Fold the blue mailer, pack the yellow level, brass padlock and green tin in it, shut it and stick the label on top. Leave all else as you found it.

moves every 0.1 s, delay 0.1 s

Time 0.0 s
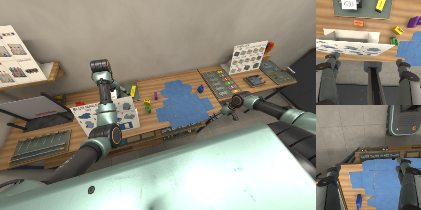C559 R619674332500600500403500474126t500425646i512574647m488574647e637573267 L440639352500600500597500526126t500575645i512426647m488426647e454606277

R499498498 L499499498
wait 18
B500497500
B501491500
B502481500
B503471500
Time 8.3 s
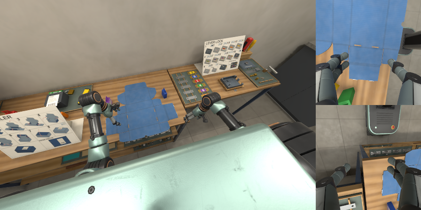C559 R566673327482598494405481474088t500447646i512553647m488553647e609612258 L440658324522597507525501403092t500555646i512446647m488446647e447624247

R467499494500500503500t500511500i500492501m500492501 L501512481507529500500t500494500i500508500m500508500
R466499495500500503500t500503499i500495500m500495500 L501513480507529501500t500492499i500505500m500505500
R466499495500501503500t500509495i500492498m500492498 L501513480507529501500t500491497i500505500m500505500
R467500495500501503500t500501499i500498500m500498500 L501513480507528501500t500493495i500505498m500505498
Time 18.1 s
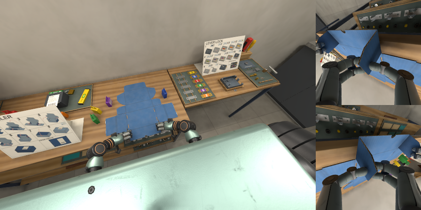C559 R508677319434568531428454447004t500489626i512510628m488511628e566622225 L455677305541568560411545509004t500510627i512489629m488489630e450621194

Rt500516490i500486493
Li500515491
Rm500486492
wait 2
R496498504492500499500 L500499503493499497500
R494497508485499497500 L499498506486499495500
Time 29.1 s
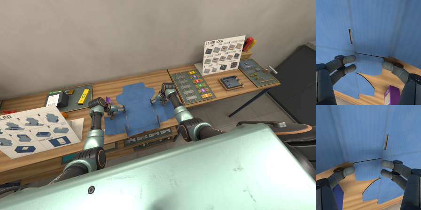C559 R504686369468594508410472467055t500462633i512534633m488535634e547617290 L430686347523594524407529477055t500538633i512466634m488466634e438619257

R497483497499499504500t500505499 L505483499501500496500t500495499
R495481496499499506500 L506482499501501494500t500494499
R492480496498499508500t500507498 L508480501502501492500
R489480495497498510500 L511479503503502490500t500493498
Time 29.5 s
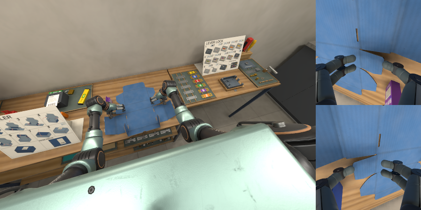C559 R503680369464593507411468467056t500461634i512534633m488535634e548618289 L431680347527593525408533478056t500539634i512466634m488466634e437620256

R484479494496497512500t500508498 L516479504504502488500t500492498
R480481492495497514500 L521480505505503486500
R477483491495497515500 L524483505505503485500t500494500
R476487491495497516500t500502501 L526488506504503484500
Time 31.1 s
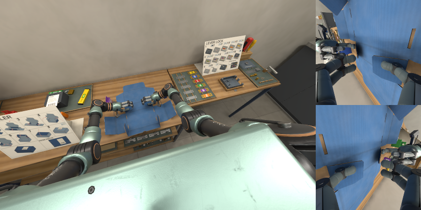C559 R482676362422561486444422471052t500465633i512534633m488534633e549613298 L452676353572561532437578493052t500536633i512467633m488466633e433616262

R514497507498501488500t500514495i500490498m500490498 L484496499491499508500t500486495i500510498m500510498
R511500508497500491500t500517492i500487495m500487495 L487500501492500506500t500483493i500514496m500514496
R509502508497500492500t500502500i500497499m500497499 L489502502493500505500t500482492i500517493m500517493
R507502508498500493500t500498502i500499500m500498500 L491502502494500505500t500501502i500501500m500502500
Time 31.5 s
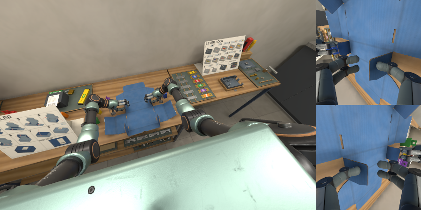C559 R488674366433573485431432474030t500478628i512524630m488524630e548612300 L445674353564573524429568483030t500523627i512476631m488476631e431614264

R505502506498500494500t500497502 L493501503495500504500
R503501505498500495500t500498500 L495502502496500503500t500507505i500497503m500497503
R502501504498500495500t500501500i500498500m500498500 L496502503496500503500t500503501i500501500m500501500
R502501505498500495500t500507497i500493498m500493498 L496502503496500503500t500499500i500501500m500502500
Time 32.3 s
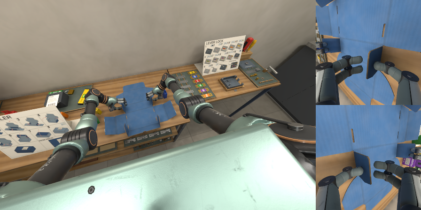C559 R491677371445581480422442479020t500481629i512519630m488518630e545600311 L440677355557581514423559474020t500518628i512481630m488482630e429605275

Rt500499500i500499500m500499500 Lt500491496i500508497m500508497
Rt500504498i500496499m500496499 Lt500490495m500509496
Rt500498503i500502502m500503502 Lt500504503i500497502m500496502
Rm500501501 Lt500505504i500497503m500496503
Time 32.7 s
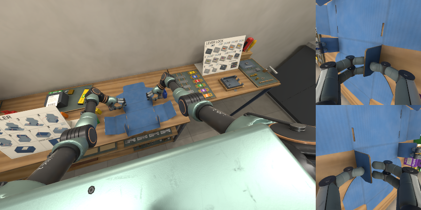C559 R491677372446582480421443479015t500483627i512515629m488514629e544599312 L439677356556582512423557473005t500511625i512488627m488489628e429604276

Rt500502500i500498500m500498500 Lt500506504
Rt500507497i500494498m500493498 Lt500501501i500499501
Rt500513493i500489495m500489495 Lt500495498i500503499m500503499
Rt500514492i500488494m500488494 Lt500498500i500501500m500501500
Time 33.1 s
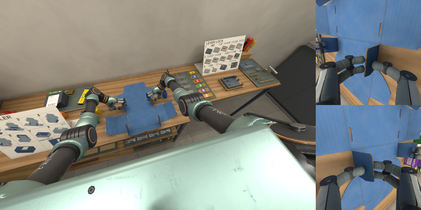C559 R491677371446582480421443479011t500485628i512514629m488513629e544599312 L439677356556582512423557473014t500516629i512485630m488485630e429604276

Rt500508496i500494497m500493496 Lt500495498i500503498m500504498
Rt500509496i500493498m500492497
Rt500508496i500494498m500493497 Li500504498
Rt500512493i500491496m500489495 Lt500495499m500504498
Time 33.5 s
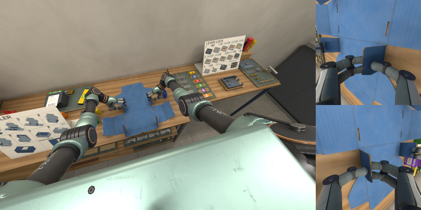C559 R491677372446582480421443479002t500490626i512509628m488509628e544599312 L439677356556582513423557473011t500514628i512486630m488486630e429604276

Rt500513491i500489494m500488493 Lt500495498i500505498
Rt500516490i500487493m500485492 Lm500505498
Ri500487493
Rt500517489 Lt500494498i500506497m500506497
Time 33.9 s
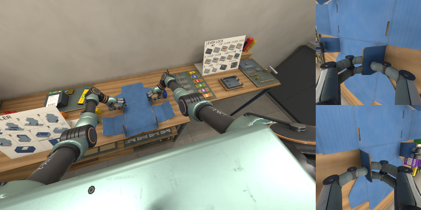C559 R492677372447582480421443478001t500490627i512508628m488508629e544599312 L439677356556582512422557473010t500513628i512486631m488486630e429604276

hold
Lt500493497i500507496
Lt500492497m500507496
Li500508495
Rt500511493i500492496m500491495 Lt500495498i500505497m500505497
Rt500502499i500498499m500498499 Lt500499500i500501500m500501500
Rt500499500i500501500m500501500 Lt500501500i500499500m500499500
Rt500497500i500502500m500502500 Lt500503500i500497500m500497500
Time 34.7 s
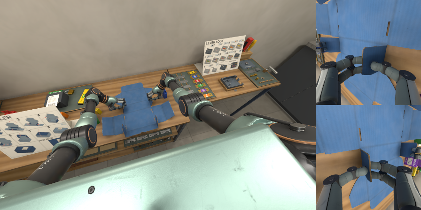C559 R492677372447582480421443478001t500490628i512508629m488508630e544599312 L439677356556582513422557473011t500514628i512486631m488486631e429605276

Rt500496500i500504500m500503500
Rt500493501i500507500m500507500
Rt500495501i500507501m500507501
hold
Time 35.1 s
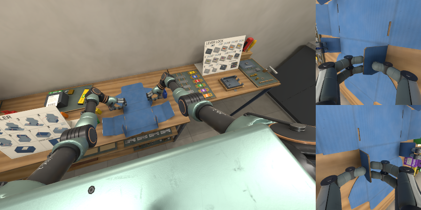C559 R491677371446582480421443479009t500485628i512512629m488511630e544599312 L439677356556582512423557473016t500516628i512483631m488484631e429604276

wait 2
Rm500501500
hold
Ri500501501
hold
Rt500505500i500495500m500495500 Lt500495502i500505500m500505500
Ri500495500
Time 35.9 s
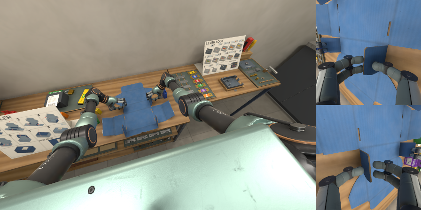C559 R491677372446582480421443479018t500482629i512517631m488517631e544599312 L439677356556582512423557473016t500517628i512483631m488483631e429604276

Ri500495500m500495500 Lt500498501i500505500m500505500
Rt500503501i500495500m500495500 Lt500496497i500505497m500505497
Rt500503501i500495500m500495500 Lt500489492i500510493m500510493
Rt500503500i500495500m500495500 Lt500482487i500514490m500515490
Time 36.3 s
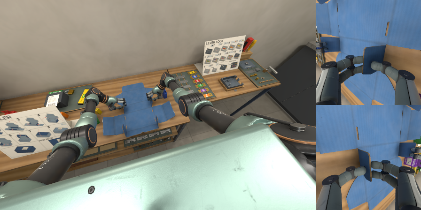C559 R491677372446582480421443479007t500487629i512511631m488511631e544599313 L439677356556582513423557473010t500514629i512487631m488487631e429604276

Rt500501499i500498499m500498499 Lm500513492
Rt500509494i500491494m500491494 Lt500484490i500513494m500513493
Rt500516489i500485489m500485489 Lt500486492m500513493
Rt500519487i500482487m500482487 Lm500514493
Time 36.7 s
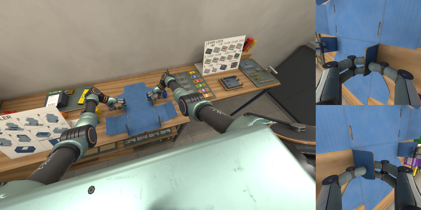C559 R492677372447582480421443479007t500487629i512511632m488511632e544599312 L439677356556582512422557473002t500509625i512490628m488490629e429604276

Rm500484488 Lt500486492i500513493m500514492
Ri500485490m500485490
Rt500519487i500487492m500487492 Li500515489m500516489
hold
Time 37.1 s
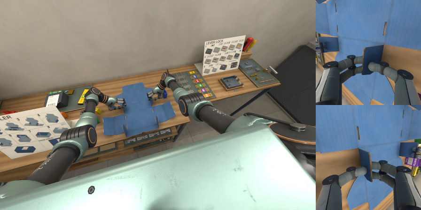C559 R492678372447582480420444479001t500488628i512506629m488507629e544599312 L438677356556582512422557473003t500509626i512489631m488489631e429604276

hold
hold
R498497494504500503500 L504498496505500500500t500487493i500516489
R499496491508501504500 L505497494509500501500
R500497487510501504500 L506497491511500502500
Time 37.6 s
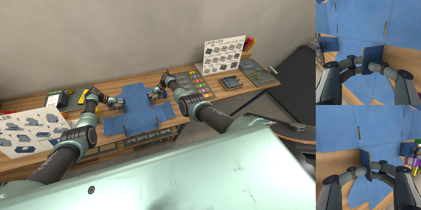C559 R492677372447582482421444477001t500489629i512507629m488507629e545601310 L438677355555582514422557474003t500509625i512489631m488489631e430606273

R500495487512500505500 L505496490513500503500
R499496487514500506500 L505497490515500503500t500487495m500517488
R499497487516500507500 L505497489517500503500
R498497487517500507500 L504498489518500504500
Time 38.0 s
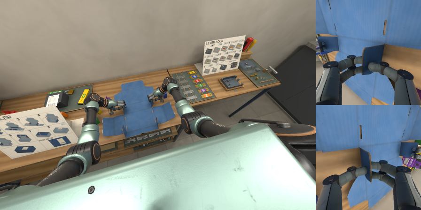C559 R493676368442582496423444468001t500489629i512507629m488507629e549615295 L439676353551582528419556484003t500509625i512489631m488489631e433616260

R498498487517499506500 L504499489517500504500
R498499487517499506500 L504500489517500504500
R498500487517499506500 L504502488517500504500t500488497i500516488m500517487
R498502486517499507500 L503503488518500504500
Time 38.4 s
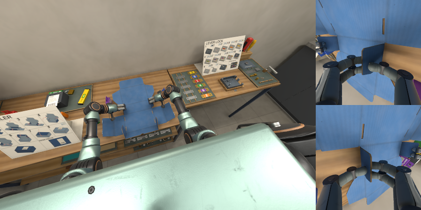C559 R493675365437576515427448455001t500489629i512507629m488506629e552622280 L439675349545576547415552497003t500508624i512489631m488489631e436623245

R498504486517499506500 L503504488517501504500
R498505486516499506500 L503506488517501504500
R498507486516499506500 L503508488517500503500t500490498i500517488m500518486
R499509486516499506500 L503509488516500504500
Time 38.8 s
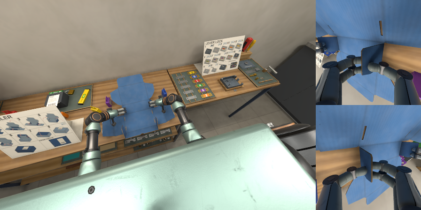C559 R493674362431565532431455443001t500489628i512508629m488507629e554626267 L440674346540565564411545510002t500508624i512488630m488488631e438626233

R499510486516499505500 L503510488516500504500
R499511487515499505500 L503511488516500504500
R498511490510499504500 L501511492511500503500t500491500m500518486
Lt500487494i500516491m500516490
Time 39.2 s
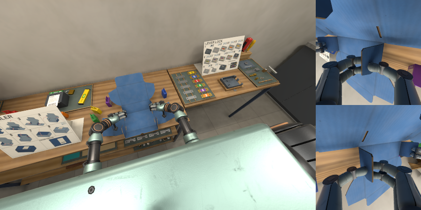C558 R494675358427550547434465434002t500489628i512508629m488508630e557627257 L441674342536550579408535519002t500508624i512488630m488489631e440627223

L500509500
hold
hold
R496509494493499498500 L501509496493501497500
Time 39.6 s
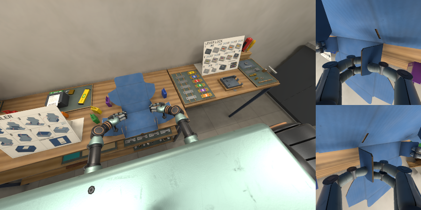C558 R494675357427547549434467433002t500489628i512508629m488508629e557627255 L441675342535548581408533521002t500507623i512488630m488488631e441627221

R496511489486499496500 L501510491486501495500
R496512486481499496500 L500510489482501494500
R497511485479499495500t500517489i500485490m500484491 L500509488481501494500t500491498i500517488m500516489
R498509487480500495500t500515491i500484489 L501507490481501494500
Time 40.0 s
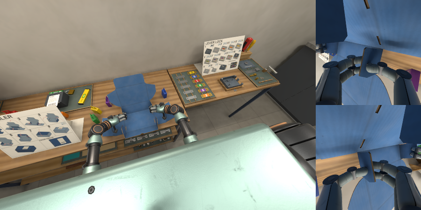C559 R494676354429557541432461438001t500490626i512508630m488509630e556627255 L441677338538557572410540515000t500504621i512488632m488488631e440627221

R500508489480500495500 L501506491481501495500t500494502m500517489
R501508491479500495500 L501505492481501495500t500495504i500517486
R502508493479500495500t500513495i500483487m500482489 L502505494480501495500t500497505
R502508493480500495500 L502506495480501495500
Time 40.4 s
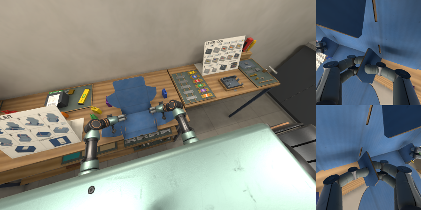C559 R494678350434571525429451450000t500492624i512509631m488510630e554627260 L442679334544570556414550504000t500502618i512489632m488489630e438627226

R502508494480499495500t500511497i500482486m500482488 L502506495480501495500t500498507i500518484
R502508494479500495500 L502506495480501495500t500499509
R502508493480500495500 L502506495480501495500
R503509492t500510500i500482485 L502507493t500501511i500519483m500517489
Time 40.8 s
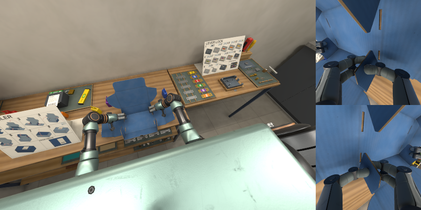C559 R495680348439579504425445464000t500493623i512509632m488510630e552625269 L442680333550579536418557490000t500501616i512489633m488489630e435625236

R503511492497500499500 L503509493497501501500
R503514490506500502500t500508502i500481484m500481487 L504512491506501503500t500502513i500519482
R502515490512500504500 L504513492512501505500
R502513492509500503500t500507503i500480482 L503511494509501504500
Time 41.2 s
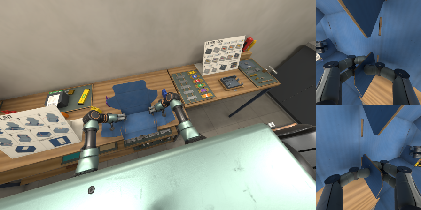C559 R495682346440580501424444466000t500494622i512509632m488510631e552625269 L443682331551579533419557488000t500501616i512489633m488489630e435625236

Lt500503514i500520480m500517488
R501506498499499500500
Rt500506504i500480481m500480486
Lt500504514i500520479
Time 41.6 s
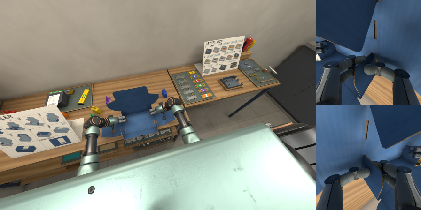C559 R495684345438578509426445461000t500494622i512509632m488510630e554626265 L443684330549577541417556494000t500501617i512489633m488489630e437626231

Rt500505503i500482486m500482488 L502503500499501501500
R501505498t500502501i500492494m500492496 L502505499501501502500t500505515i500520478m500518487
R501504498t500499500i500501500m500500501 L502506498504501502500
R501503498t500498500i500502500m500501500 L502506498503501502500
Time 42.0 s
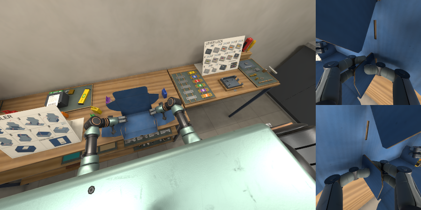C559 R496684345438578509426445460000t500494622i512509632m488511631e554626265 L443684330548577542417555495000t500501617i512489633m488489630e437626230

R500500499t500500501i500500499m500499500
R500498499t500499501i500501499m500501499 Li500521477
R500497500500500500500t500499500
R501494500t500490504i500510499m500508499
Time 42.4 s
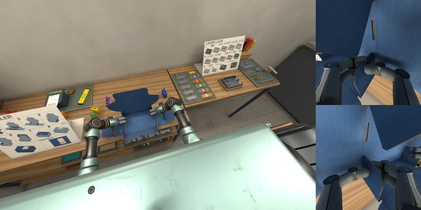C559 R496684344438578507426445461002t500493622i512511632m488512631e554626264 L443684329548575545416555497000t500501617i512489632m488489630e437627228

R502491500t500491506i500505499m500503500
R502490500t500487506i500509499m500508500 Li500521475m500518486
R502489500t500496503i500501499m500502500
R503485500t500493502i500506500m500507500
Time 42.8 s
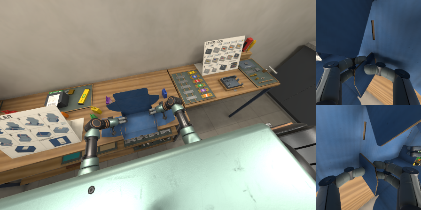C559 R496681344438578508426445461018t500483628i512518631m488517631e554626264 L443684329548575545416555497000t500501617i512489632m488489630e437627228

R505480499t500499501i500501500m500501500
R505477498t500493501i500507500m500507500
R505478498t500499500i500501500m500501500
R503480494498500503500t500493500i500507500m500507500
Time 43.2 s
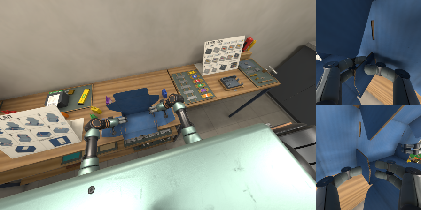C559 R497673344438578508426445461027t500477629i512522631m488522631e555626263 L443684329548575545416555497000t500502616i512489632m488489630e437627228

R500483489496499506500t500499500i500501500m500501500
R496485482495499508500t500492501i500507500m500508500
R493485477494498510500t500499500i500501500m500501500
R489485473493497512500t500493502i500508503m500508503
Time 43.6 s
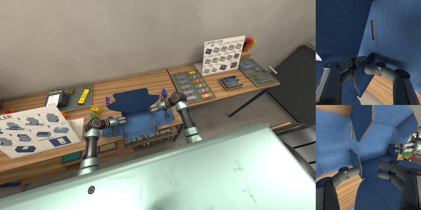C559 R497666340433574504430439463037t500472630i512527631m488527631e557627261 L443684329548575545416555497000t500502616i512489631m488489630e437626228

R486486473492497513500t500498501i500501499m500500499
R484489473491496513500t500494503i500508506m500508506
R483490473491496514500t500495504i500504503m500505503
R483491474491496514500t500492509i500509510m500509510 Lm500518485
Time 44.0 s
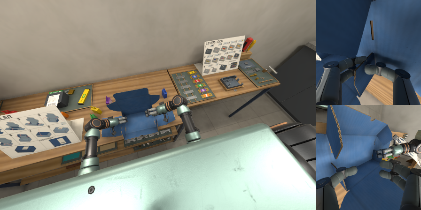C559 R491660328421561493444424468048t500467631i512532633m488532633e558627256 L443684329548575545416554497000t500502617i512490631m488489630e437627228

R483492473491496514500i500502502m500502502
R484494473491497514500t500494508i500504508m500504508
R485495473490498514500t500498503i500501502m500501502
R487496475489499513500t500494504i500507506m500507506
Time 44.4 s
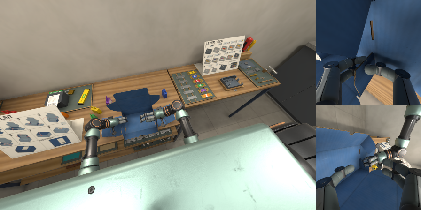C559 R484656317411542482462410477064t500458641i512539641m488539640e556627251 L443685329548575545416554497000t500502616i512490631m488489630e437626228

R488498478489499512500
R490502484491500511500
R493505491492500509500
R496504496495500505500
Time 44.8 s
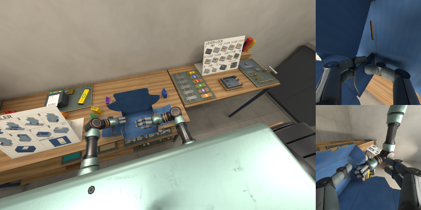C559 R478655308406523476479403490077t500452645i512546646m488546646e554626247 L443685329548575545416554497000t500502616i512490631m488489630e437626228

R499501499498500502500
hold
R501500499
Li500520477m500519484
hold
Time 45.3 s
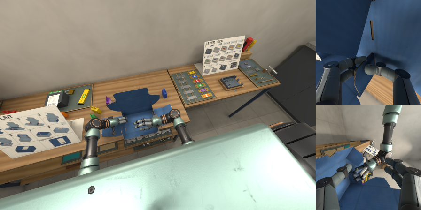C559 R477656306405517475484401495077t500452645i512546647m488546646e554626247 L443685329548575545416554497000t500502616i512490631m488489630e437626228

R500503502t500498500i500502500m500503500
R500511506
R500516511500501499500t500496500i500505500m500505500
R499514514
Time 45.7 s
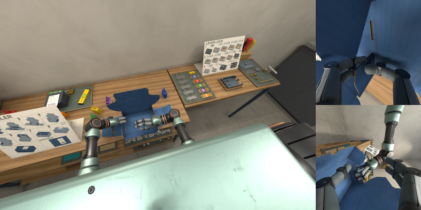C559 R477660308405517475483402495080t500451645i512548647m488548646e554627249 L443685329548575545416554497000t500502616i512490631m488489629e437626228

R497509516t500495500i500505500m500505500
R497505516i500504500
R497505516t500495500i500505500m500504500
R497505517t500496500i500504500m500504500
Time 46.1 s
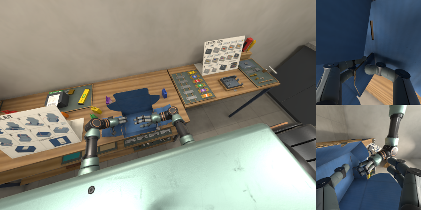C559 R475663315405519476482402495091t500446645i512553647m488553647e553627256 L443685329548575545416554497000t500502616i512490631m488489629e437626228

R497506517499500502500t500496500i500504500m500504500
R498507517t500496500i500504500m500504500
R498508517t500495500i500505500m500505500
R498510517t500495500i500505500m500505500
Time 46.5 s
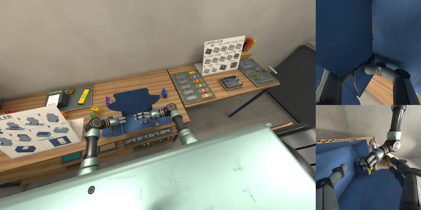C559 R474665323405519476482402495100t500441645i512558647m488558647e552626265 L443685329548575545416554497000t500502616i512490631m488489629e437626228

R498511516t500496500i500504500m500504500 Li500519478m500519483
R498512513t500497500i500503500m500503500
R499513509t500496500i500504500m500504500
R500513506
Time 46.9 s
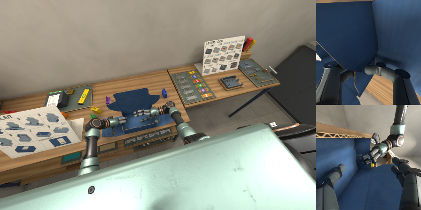C559 R472669329405519476482402495110t500436645i512563647m488563647e551624274 L443685329548576545416554497000t500502616i512490631m488489629e437627228

R500513503
R501510499
hold
hold
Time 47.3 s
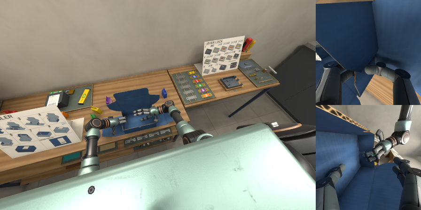C558 R472672332405523477478403494112t500437646i512566647m488566647e550623279 L443685330548575545416554497000t500502617i512490631m488489629e437627229

Rt500495499
Rt500494499 Lt500505516i500518480m500518484
Rt500493498 L502503499t500506515i500516483m500516485
Rt500492498 L502502499t500503509i500510491m500511492
Rt500491498 L502501499t500500502i500502499m500502499
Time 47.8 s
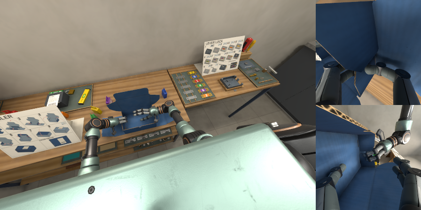C558 R472672332405523478478403494111t500437646i512566647m488566647e550623278 L443684330548576545416554497000t500502617i512490631m488489629e437627229

L501501499t500501500i500499500m500499500
Rt500490497 L501500499t500502501i500497500m500498500
Rt500489497 L501497499t500500501i500500499m500501499
Rt500489496 L500493500t500501501i500499499m500500499
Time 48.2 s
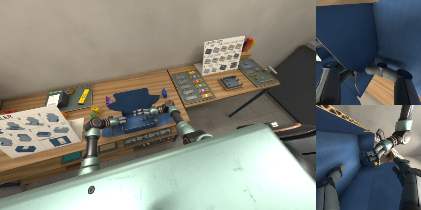C559 R472672332405523478478403495112t500437647i512566647m488566647e550623278 L443684329547576544416554497000t500504617i512488632m488487630e437627229

Rt500488496 L499490501t500503502i500495500m500495500
L499489501t500514508i500489499m500490500
Rt500488496 L499489500t500513509i500494499m500494500
Rt500487496 L499487500t500514507i500493499m500493500
